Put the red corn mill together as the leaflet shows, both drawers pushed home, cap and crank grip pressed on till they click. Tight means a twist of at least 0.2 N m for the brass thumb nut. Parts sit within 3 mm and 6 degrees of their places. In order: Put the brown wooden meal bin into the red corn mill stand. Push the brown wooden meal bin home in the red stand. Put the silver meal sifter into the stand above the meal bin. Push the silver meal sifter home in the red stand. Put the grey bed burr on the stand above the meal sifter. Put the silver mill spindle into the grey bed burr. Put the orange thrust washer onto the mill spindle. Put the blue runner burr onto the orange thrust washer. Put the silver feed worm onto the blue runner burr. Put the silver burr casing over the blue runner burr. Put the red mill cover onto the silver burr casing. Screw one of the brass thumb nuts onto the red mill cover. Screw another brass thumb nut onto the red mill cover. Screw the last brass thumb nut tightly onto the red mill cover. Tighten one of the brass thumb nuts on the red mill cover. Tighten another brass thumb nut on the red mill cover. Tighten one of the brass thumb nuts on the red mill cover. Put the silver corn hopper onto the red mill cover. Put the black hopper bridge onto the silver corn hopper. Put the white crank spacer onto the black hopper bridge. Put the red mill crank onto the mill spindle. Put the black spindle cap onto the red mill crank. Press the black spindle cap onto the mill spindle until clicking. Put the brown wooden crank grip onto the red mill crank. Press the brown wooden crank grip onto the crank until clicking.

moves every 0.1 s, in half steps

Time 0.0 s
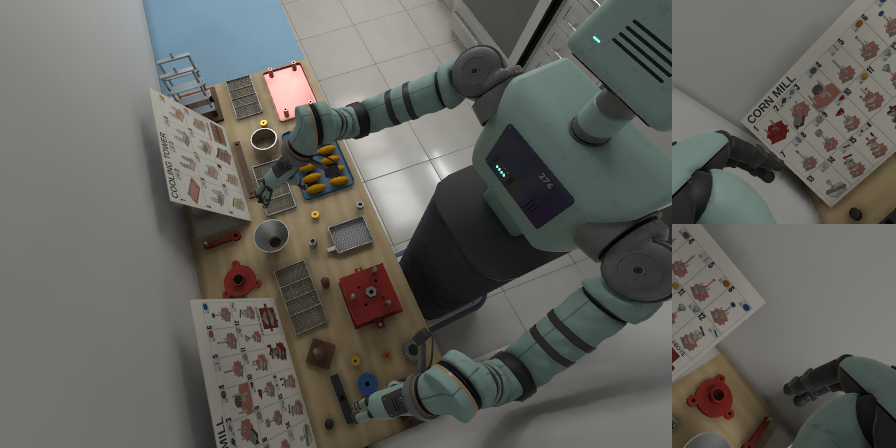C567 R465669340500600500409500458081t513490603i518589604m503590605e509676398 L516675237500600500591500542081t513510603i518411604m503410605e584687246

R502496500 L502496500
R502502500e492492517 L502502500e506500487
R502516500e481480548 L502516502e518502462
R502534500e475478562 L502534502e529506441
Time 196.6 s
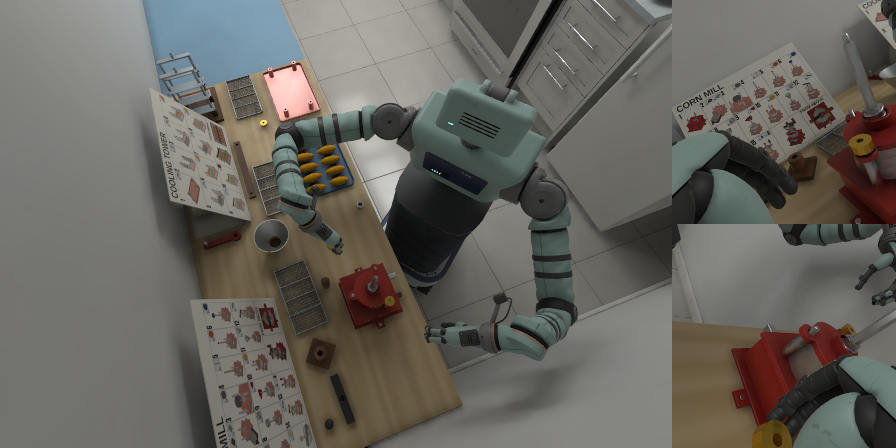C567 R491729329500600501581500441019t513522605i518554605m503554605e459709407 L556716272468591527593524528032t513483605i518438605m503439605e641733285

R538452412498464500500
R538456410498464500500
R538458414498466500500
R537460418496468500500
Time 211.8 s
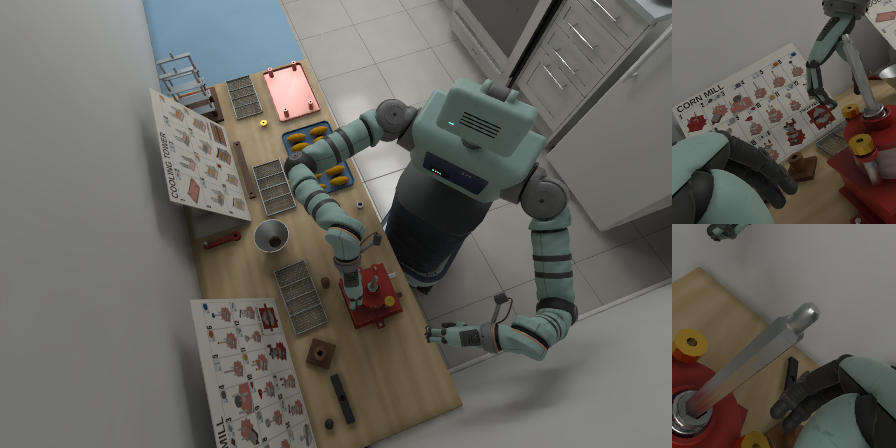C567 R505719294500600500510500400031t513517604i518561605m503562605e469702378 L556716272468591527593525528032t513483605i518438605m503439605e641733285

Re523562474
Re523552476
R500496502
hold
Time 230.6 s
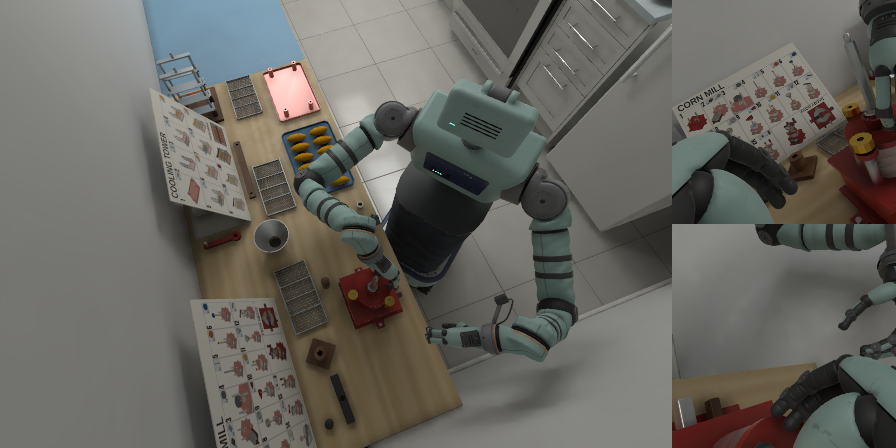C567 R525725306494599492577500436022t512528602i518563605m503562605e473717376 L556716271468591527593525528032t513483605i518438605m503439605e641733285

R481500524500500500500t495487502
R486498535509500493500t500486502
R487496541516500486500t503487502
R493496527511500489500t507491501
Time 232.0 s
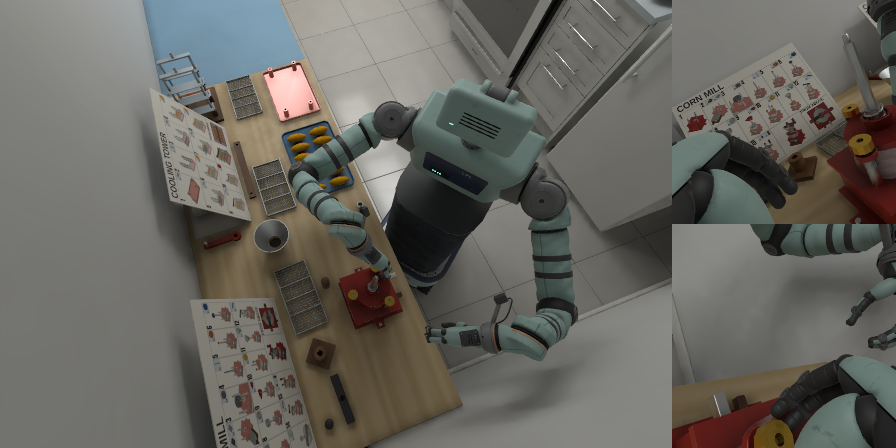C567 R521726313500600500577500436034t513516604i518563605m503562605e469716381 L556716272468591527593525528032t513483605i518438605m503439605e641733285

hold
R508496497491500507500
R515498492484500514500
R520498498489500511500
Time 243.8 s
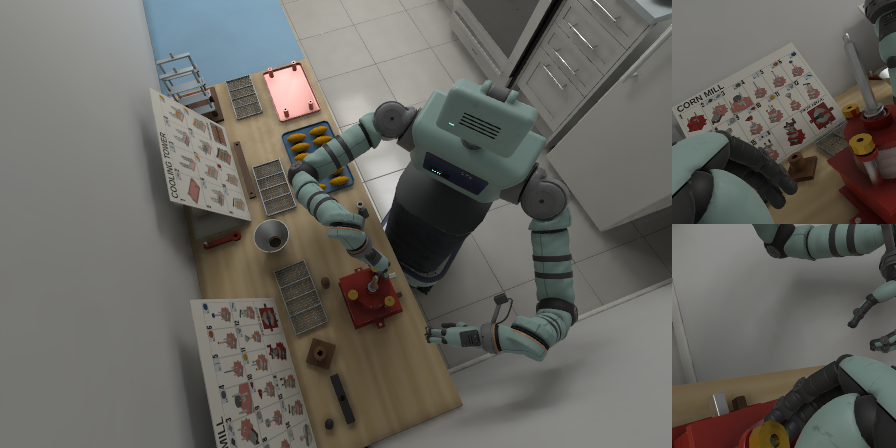C567 R521726312500600500576500435018t511521604i518552606m503551605e469715381 L556716272468591527593525528032t513483605i518438605m503439605e641733285

R500496504500542500500t506529489i498479491m500491496
R500496504500542500500t506530488i499478490m501490496
R502496504500540500500t507530488
R502496504500524502500t508530488m501490495
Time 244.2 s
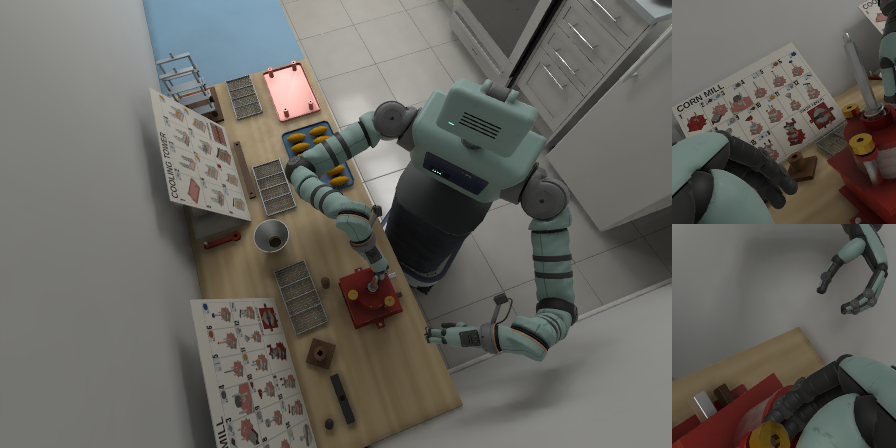C567 R521726312500600500552500415017t509521604i517551605m504551605e467713384 L556716272468591527593525528032t513483605i518438605m503439605e641733285

hold
hold
Rt507523493i500484494m500493497
Rt502508498i500494498m500498499
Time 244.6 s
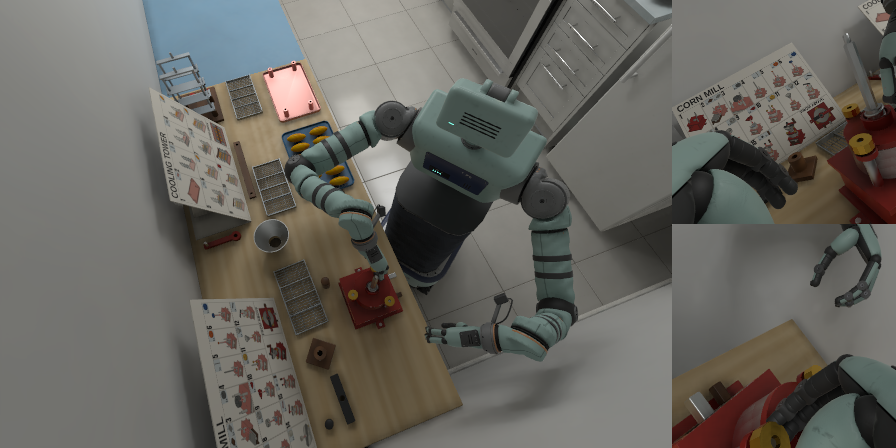C567 R521726312500600500549500413018t510521604i516552605m504551605e467712384 L556716272468591527593525528032t513483605i518438605m503439605e641733285

Rt500499500i500501500m500501500
R500498504500494500500i500501500m501501500
R500498504502458500500t500498500i500501500m501501500
R500498504502420500500t500498500i500501500m500502500e519524474
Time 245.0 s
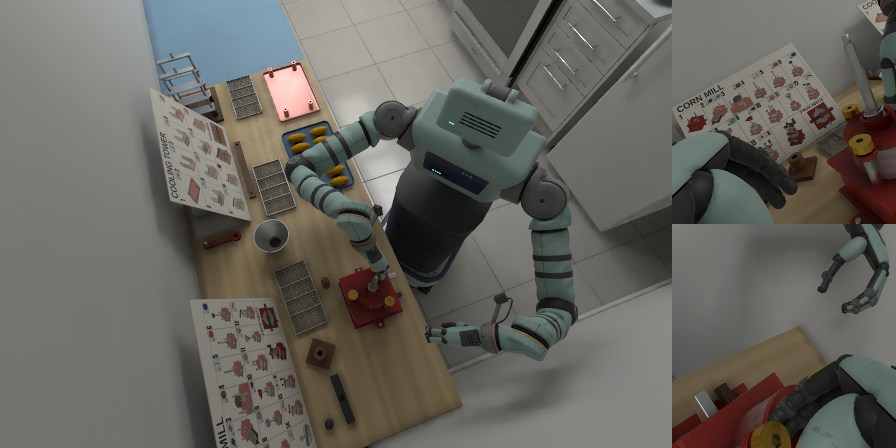C567 R521726313500600500561501421022t509519604i516555606m504554606e468713383 L556716272468591527593525528032t513483605i518438605m503439605e641733285

R500498504500404500500t500495500i500506500m500507500
R502498504500400500500t502496500i500508499m500510499
R502496504500400500500t503498500i501508498
R502496504500406500500i501503499m500503500e536480446
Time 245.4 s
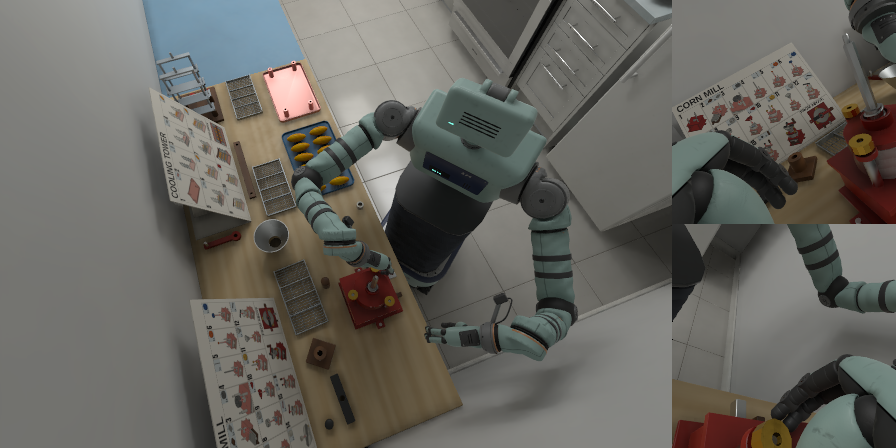C567 R521726313500600500599500484034t511515604i517562605m504562605e473713374 L556716272468591527593525528032t513483605i518438605m503439605e641733285

R502496502500442500500t502501500i501500500
hold
hold
hold
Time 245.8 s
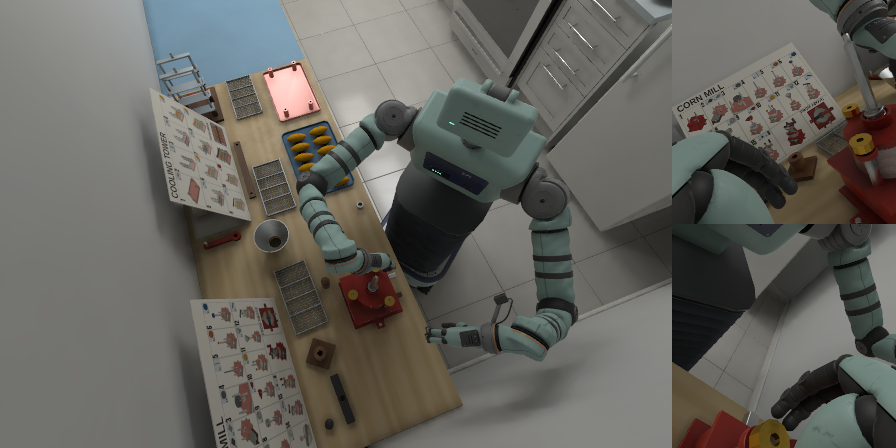C567 R521726313500600500600500510034t513516604i518562605m504562605e476712370 L556716272468591527593525528032t513483605i518438605m503439605e641733285

hold
Rt500502500i500498500m500497500
Rt500504500i500496500m500495500
Ri500496500m500495500
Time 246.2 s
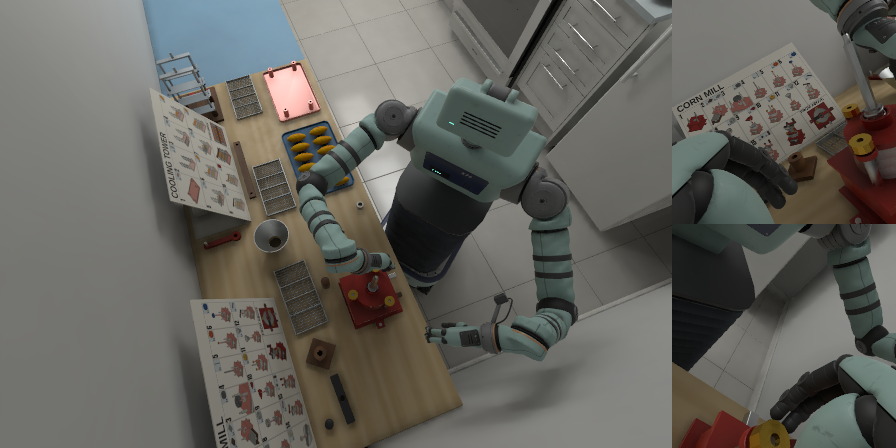C567 R521726313500600500600500509028t513518604i517560605m504559605e476712370 L556716272468591527593525528032t513483605i518438605m503439605e641733285

Rt500504500i500496500m500495500
Rt500503500i500496500m500495500
Rt500499500i500496500m500495500
Rt500498500i500496500m500495500
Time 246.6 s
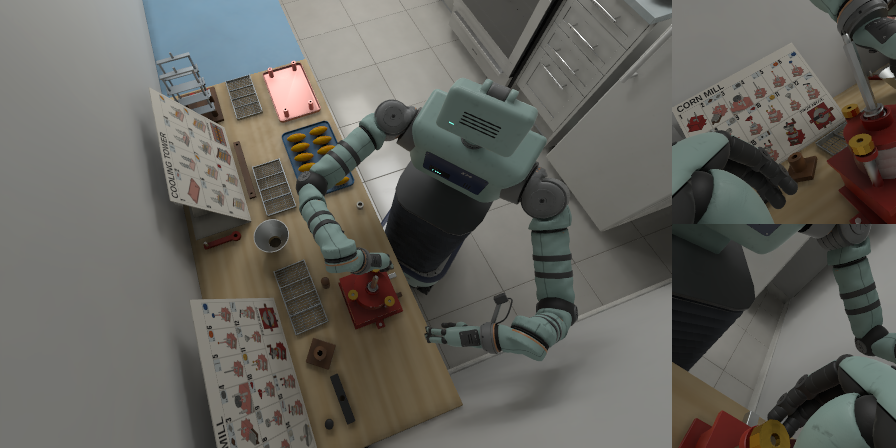C567 R521726313500600500600500509023t513519604i517556605m504554606e476712370 L556716272468591527593525528032t513483605i518438605m503439605e641733285

Rt500501500i501500500m500499500
Rt501511498i500495498m500497498
Rt502520495i500490496m500495497
R500498502500502500500t502520494i499489496m500493497
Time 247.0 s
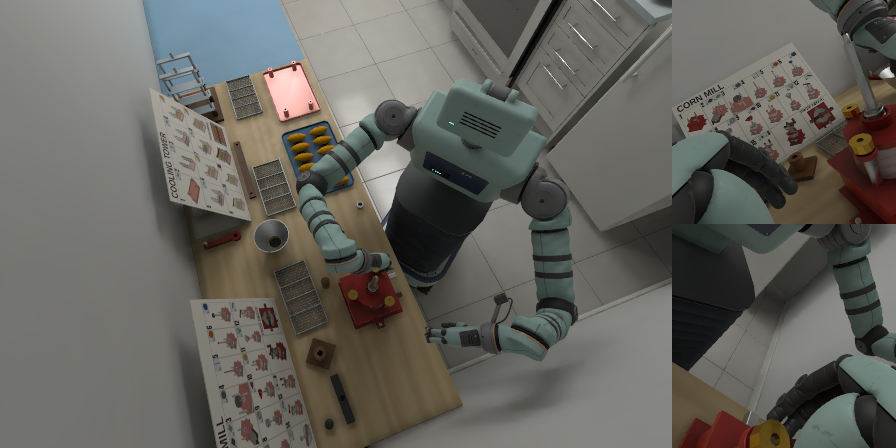C567 R521726313500600500600500509019t513522604i518554605m504553605e476712370 L556716272468591527593525528032t513483605i518438605m503439605e641733285

R500496502500518500500t502520494i499488496m500493497
R502496504498534500500i499487496
R502496504498542500500t502520494
R500496502500542500500
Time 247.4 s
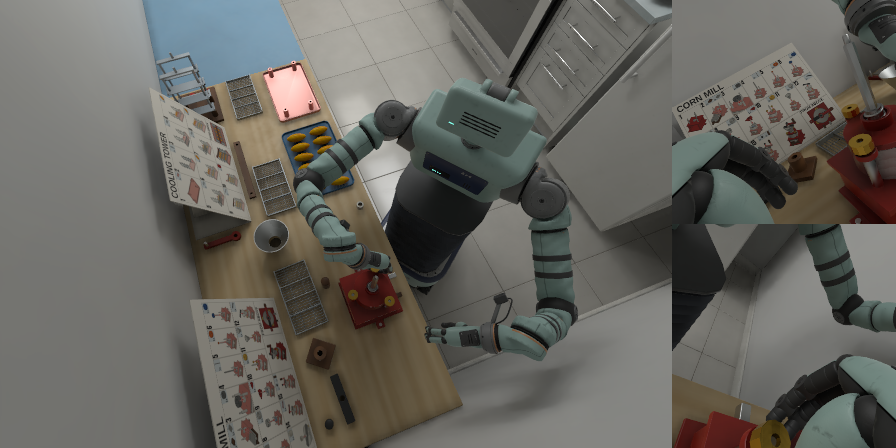C567 R521726313499600500599501484018t510522604i518553605m503552605e474714373 L556716272468591527593525528032t513483605i518438605m503439605e641733285

R500498502500542500500
R502498502500544500500t507523492i499486495m501493497
R500496502500544498500t508526490i499485494m501491497
R500496500500542498500t509529488i498483493m500490496
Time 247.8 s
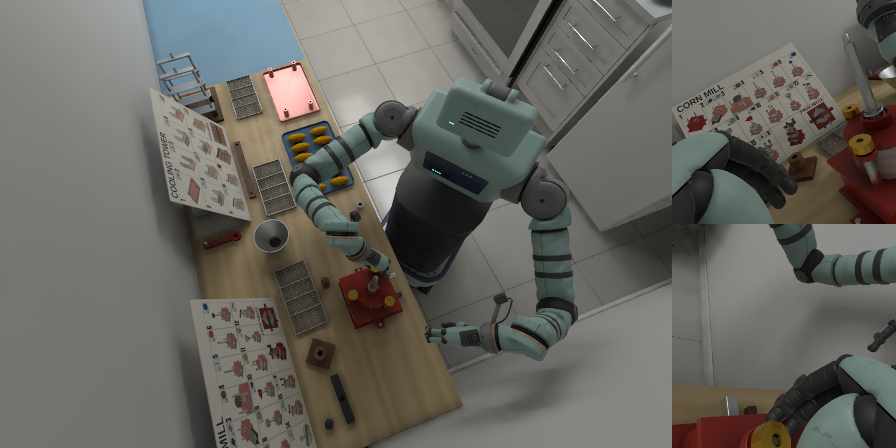C567 R521726313500600501588500452017t508523604i519552605m504553605e471715379 L556716272468591527593525528032t513483605i518438605m503439605e641733285

R500496502498542500500t510529488e492506515
R502496502498542500500
R500498500500544500500t511528488
R500496500500544500500
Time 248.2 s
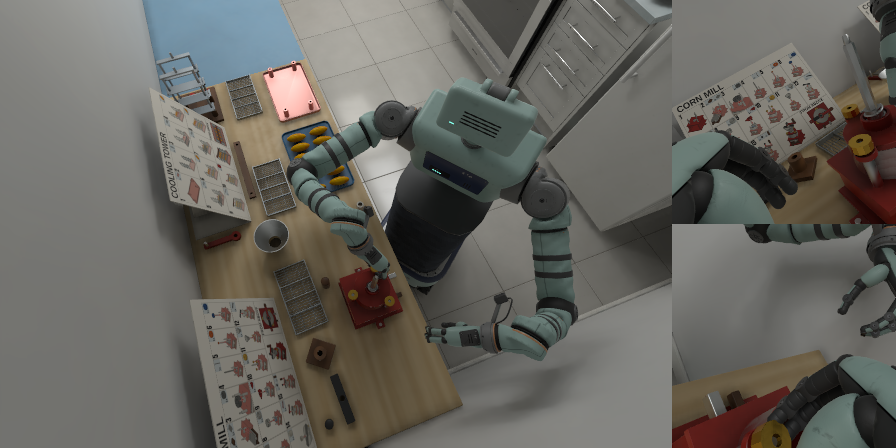C567 R521726313500600500568500427017t508523604i517553604m503552605e468715382 L556716272468591527593525528032t513483605i518438605m503439605e641733285

R500496502500542500500
R500496502500540500500t512529488m501491496
R500496502500526500500
hold
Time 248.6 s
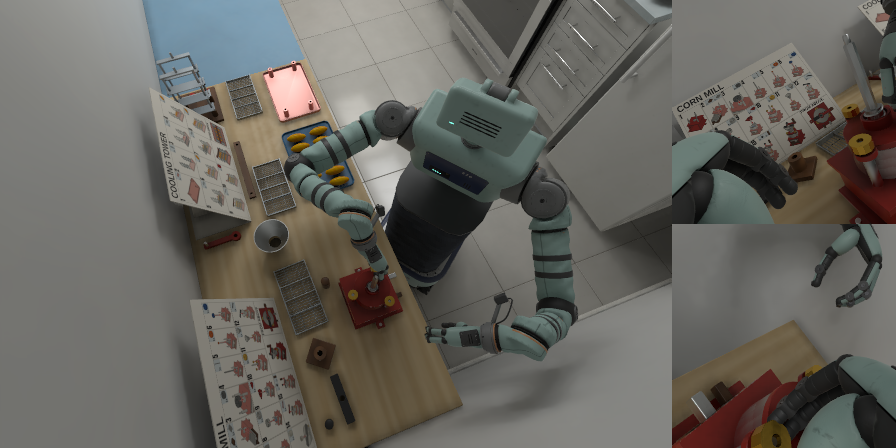C567 R521726313500600500550500413017t507523604i517553604m503552605e467712385 L556716272468591527593525528032t513483605i518438605m503439605e641733285

Rt514529488
hold
Rt512522493i500487495m500493497
Rt504508499i500495499m500497499
Rt500499500i500501500m500501500
Rt500499500m500501500
R500498502500494502500t501499500i499502500m500502500
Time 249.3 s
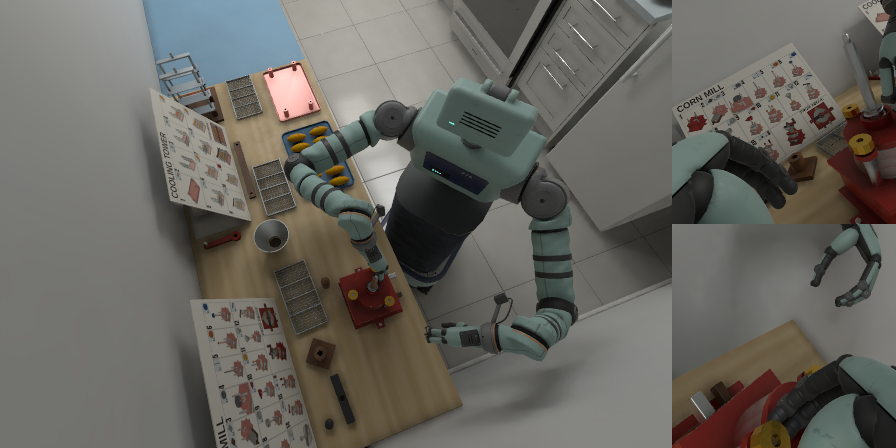C567 R521726313500600500550500414021t506521604i517555605m503554605e467712384 L556716272468591527593525528032t513483605i518438605m503439605e641733285

R500498504500460502500t501498500i499502500m500502500e509520487
R500498504500422500500t502495500i500506500m500506500
R500498502500406498500t504495500i501508500m500507500
R502496502500402500500t504497500i501507500e530502451
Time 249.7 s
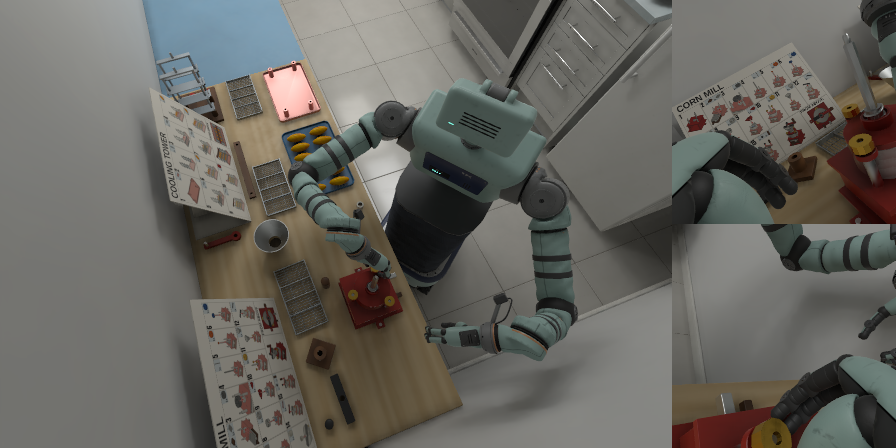C567 R520726313500600501590500455032t509517604i517562605m503560605e470715380 L556716272468591527593525528032t513483605i518438605m503439605e641733285

R502496504500402500500t504499500i501502500
R502498502500408500500
R502496502500444500500
R502496504500482500500t501500501
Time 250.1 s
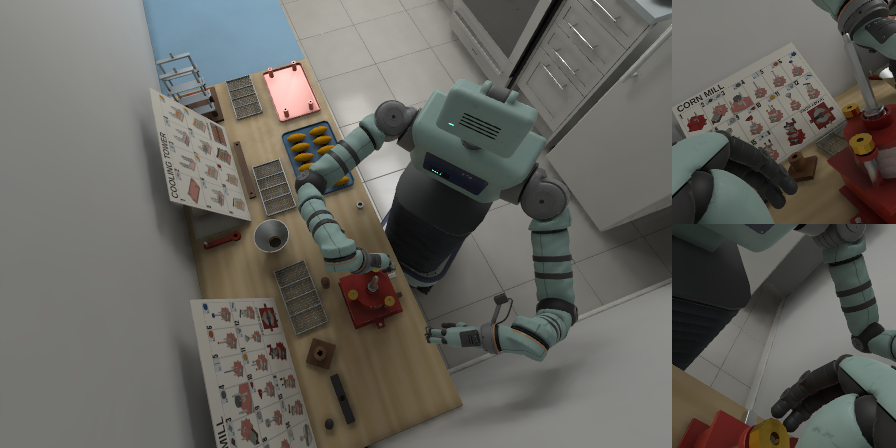C567 R521726313500600500600500508033t512516604i518562605m503562605e475711371 L556716272468591527593525528032t513483605i518438605m503439605e641733285

Rm501500500
hold
Rt501503500i500498500m500497500
Rt500506500i500496501m500495500
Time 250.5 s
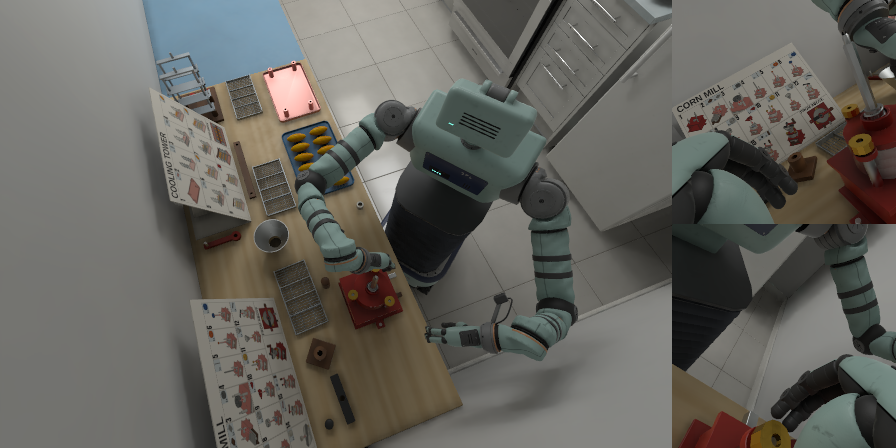C567 R521726313500600500600500508031t513517605i518561605m503561605e476711370 L556716272468591527593525528032t513483605i518438605m503439605e641733285

Rm500495500
Rt500505500i500496500m500495500
Rt500500499i500493500m500495500
Rt500499500i500493500m500495500
